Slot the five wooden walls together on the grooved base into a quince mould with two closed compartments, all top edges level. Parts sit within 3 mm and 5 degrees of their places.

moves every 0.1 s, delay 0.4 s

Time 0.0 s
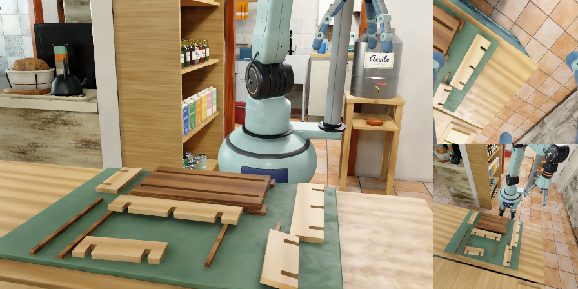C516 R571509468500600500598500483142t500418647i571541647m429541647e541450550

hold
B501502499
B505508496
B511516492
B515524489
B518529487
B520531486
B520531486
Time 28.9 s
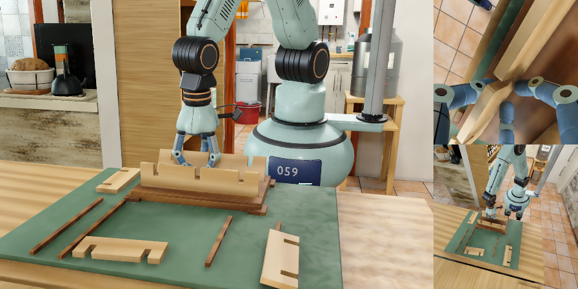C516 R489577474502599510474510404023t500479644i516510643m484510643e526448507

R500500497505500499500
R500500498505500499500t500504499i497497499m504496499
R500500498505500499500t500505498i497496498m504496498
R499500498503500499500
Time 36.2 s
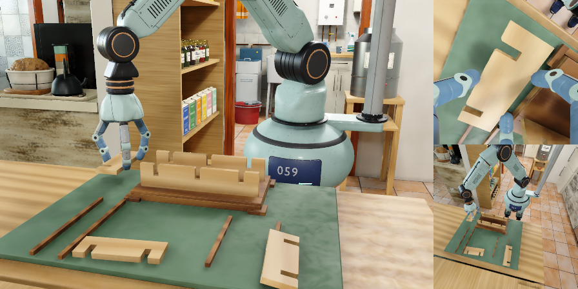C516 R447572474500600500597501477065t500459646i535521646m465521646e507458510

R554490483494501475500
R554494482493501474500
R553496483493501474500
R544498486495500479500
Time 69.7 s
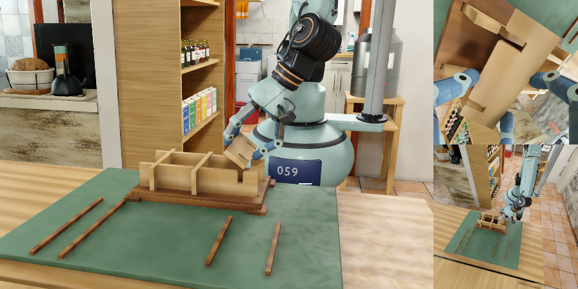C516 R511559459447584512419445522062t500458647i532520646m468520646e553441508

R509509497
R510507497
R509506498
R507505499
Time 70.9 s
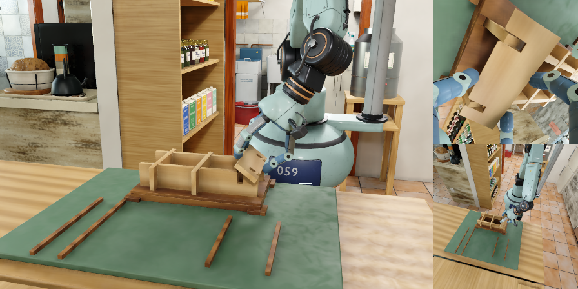C516 R516565457447584513419445522063t500457647i532520646m467520646e554444502

hold
R500500500499500498500i502500500m498501500
R499499499498500490500
R498498498496500482500t500506500i495496500m505497500
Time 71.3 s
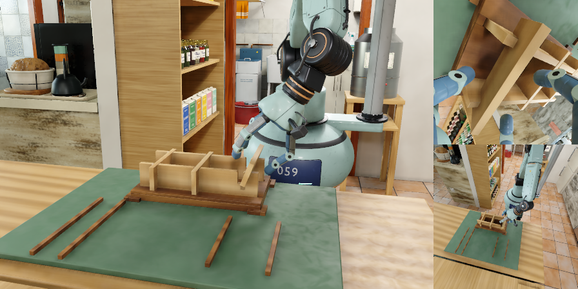C516 R516565457447584513419445522077t500451647i538524646m461523646e554444502

R498498497494500477500t500512500i490494500m510494500
R498498496494500477500t500512500i490494500m510494500
R497498496494500478500t500512500i489494500m510494500
R498498496495500480500t500513500i489494500m510494500
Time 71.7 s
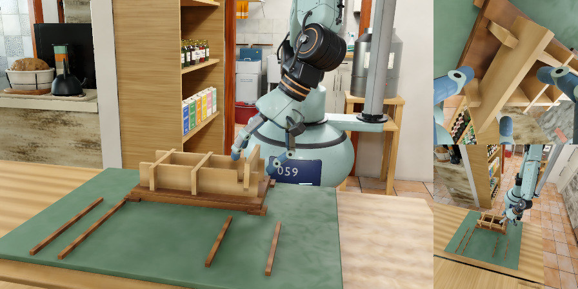C516 R516565457455589511414454523080t500451647i541524647m459524647e553443504

R498499497496500484500t500513500i489494500m511494500
R499500498497500489500t500513500i489493500m511494500
Rt500513500i489493500m511493500
R500500500500500498500t500506500i490494500m511493500
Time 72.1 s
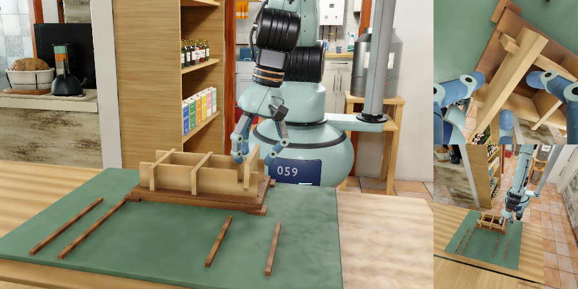C516 R516564455486599502404486525052t500467647i529517647m470517647e547441510

R500500500t500506499i494497499m505497499
Rt500502499i498499499
Rt500505498i496497497m504497497
hold
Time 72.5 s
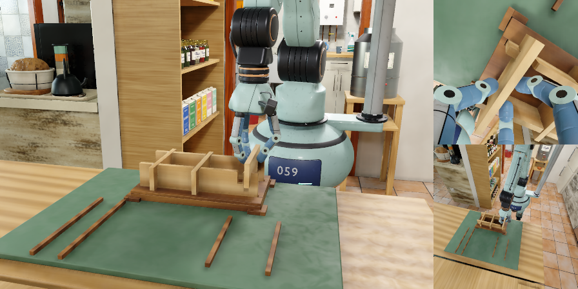C516 R516564454500600499403500526021t500483647i516509647m483510647e543441511

Rt500505498
Ri497497499
hold
hold
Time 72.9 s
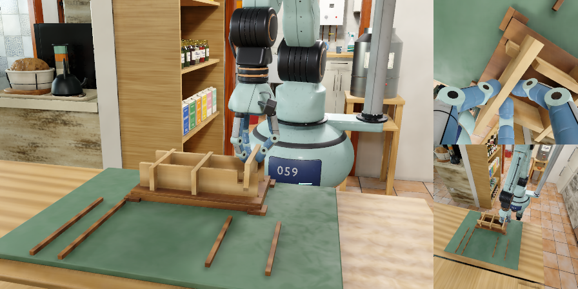C516 R516564454500600499403500526013t500485647i512508646m488508646e543441510

R495499502t500508497i494495496m506496497
R491499503500499500500t500511495i490492493m510493494
R490499503t500512494i490492493
R492501502500499500500t500512494i493492495m507493495
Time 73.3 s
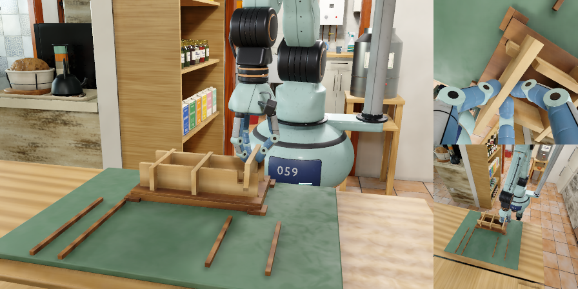C516 R516564454500600499403500526011t500485647i510508646m489508645e543441510

R495503501i494492496m505493496
R499505500i493493495m507493495
R500507500
R500510500
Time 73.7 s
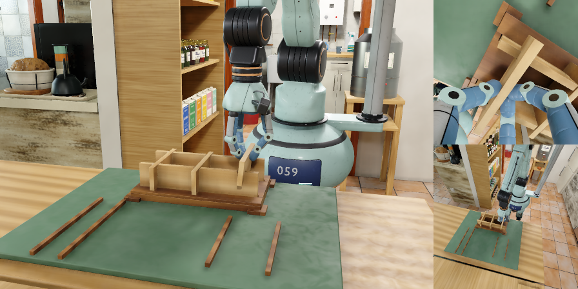C516 R513564455500600499403500525006t500486647i506507644m493507644e542441511

R500512500
R500512500
R500508500
R500506500t500509496i495494497m505495497
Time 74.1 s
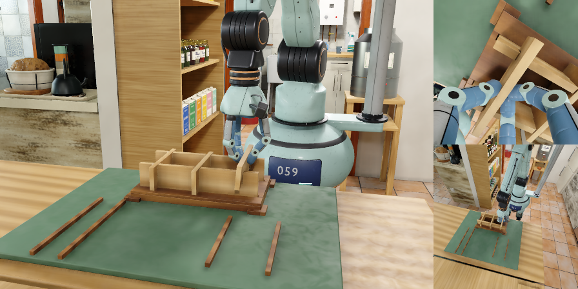C516 R512566455500600499403500524006t500486647i506507644m494507643e541442510

Rt500503499i498498499m502498499
Rt500499500i501500500m499500500
Rt500497500i503501500m497501500
Rt500495500i504502500m495502500
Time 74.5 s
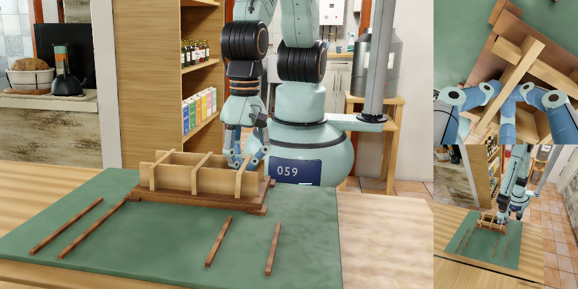C516 R512571455500600499403500524006t500486646i506507644m493507644e540444507

Rt500494499i509503501m491503501
Rt500496500i510502502m491503502
Rm494501502
Rm497500502
Ri503500501
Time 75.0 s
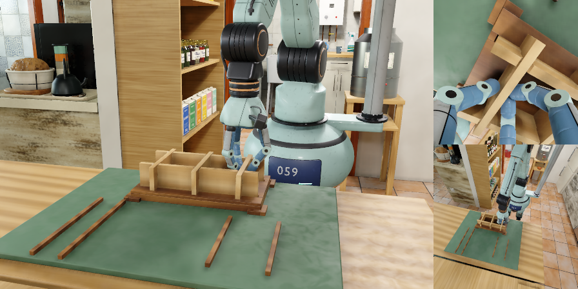C516 R512571455500600499403500524012t500483647i508509644m491509644e540444506

hold
Ri502501502
Ri502501502
R500499500i502501501
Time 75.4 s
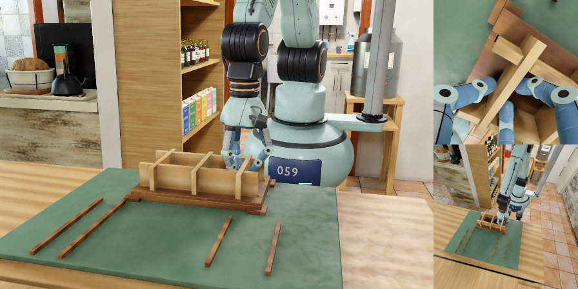C516 R512571455500600499403500524025t500478647i517510646m482511646e540444506

R500494500
R500486500i502500500
R500478500i500500499
R500473500t500495500i504502499m495503500
R500467500i503502500
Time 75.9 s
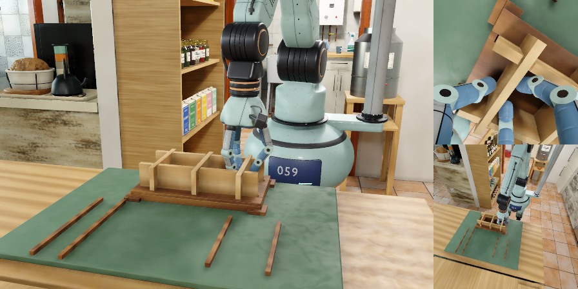C516 R512571455500600499403500524027t500478647i519511647m482511647e540444507

R500463500t500495500i504502500m495503500
R500465500t500486500i512507500m487507500
R500471500t500487500i512507500m488507500
R500484499
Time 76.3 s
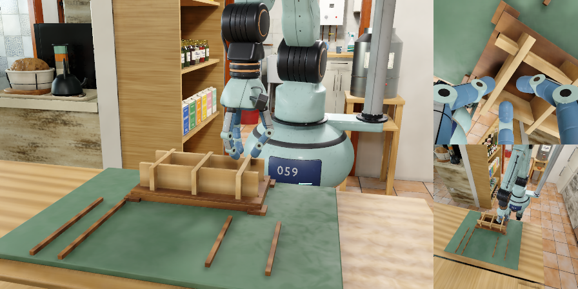C516 R512560455500600499403500524032t500476647i521512646m480512647e542441512

hold
hold
hold
hold
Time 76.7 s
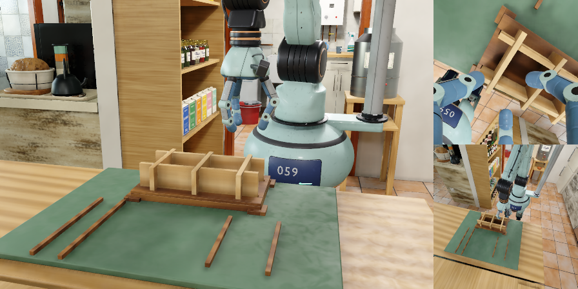C516 R512546455500600499403500524058t500462647i532518647m468519647e546437520

hold
hold
hold
hold
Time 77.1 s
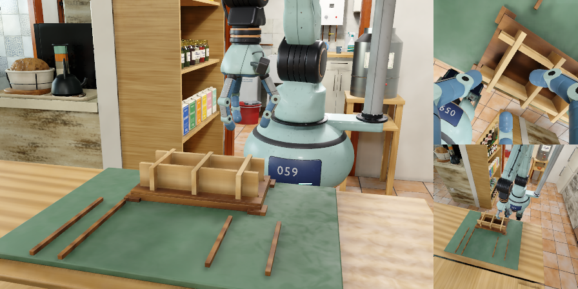C516 R512546455500600499403500524063t500461647i534520647m466520647e546437520

hold
hold
hold
hold
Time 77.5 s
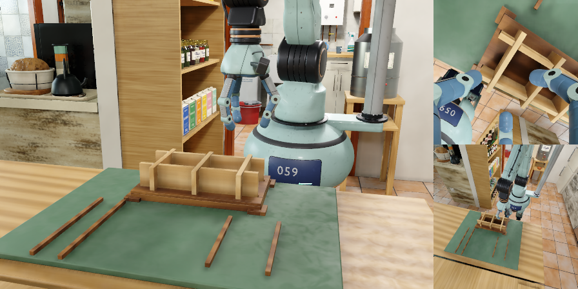C516 R512546455500600499403500524063t500461647i534520647m466520647e546437520

hold
hold
hold
hold
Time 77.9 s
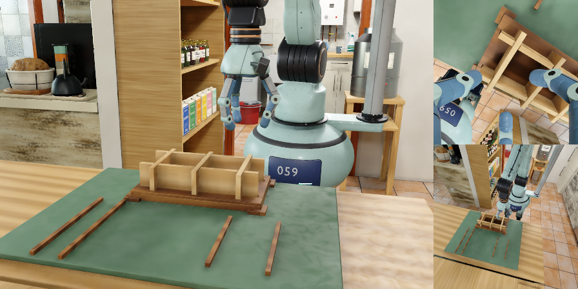C516 R512546455500600499403500524063t500461647i534520647m466520647e546437520

done
